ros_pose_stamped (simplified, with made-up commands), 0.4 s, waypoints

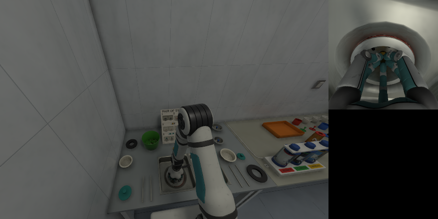R 402 47 756, 0 0 -100, -72 70 0, 13, tips 0 -14 145, 14 -5 146, 9 11 145, -9 12 145, -15 -5 146. Base. Camera 30 176 1648, 81 -10 -57, -13 -99 0
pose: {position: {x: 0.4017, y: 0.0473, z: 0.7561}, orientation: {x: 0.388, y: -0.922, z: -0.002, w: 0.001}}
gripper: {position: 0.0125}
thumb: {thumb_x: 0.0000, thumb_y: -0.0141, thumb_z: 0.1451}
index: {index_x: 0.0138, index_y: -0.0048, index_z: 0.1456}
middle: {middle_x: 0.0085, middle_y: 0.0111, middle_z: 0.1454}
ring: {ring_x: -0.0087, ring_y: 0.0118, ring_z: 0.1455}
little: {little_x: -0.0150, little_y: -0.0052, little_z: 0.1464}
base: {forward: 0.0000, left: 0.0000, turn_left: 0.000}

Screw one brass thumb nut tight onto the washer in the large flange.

pose: {position: {x: 0.4016, y: 0.0481, z: 0.7553}, orientation: {x: -0.006, y: -1.000, z: -0.001, w: 0.001}}
gripper: {position: 0.0000}
thumb: {thumb_x: 0.0000, thumb_y: -0.0117, thumb_z: 0.1438}
index: {index_x: 0.0082, index_y: -0.0026, index_z: 0.1431}
middle: {middle_x: 0.0047, middle_y: 0.0063, middle_z: 0.1421}
ring: {ring_x: -0.0055, ring_y: 0.0074, ring_z: 0.1425}
little: {little_x: -0.0082, little_y: -0.0024, little_z: 0.1429}
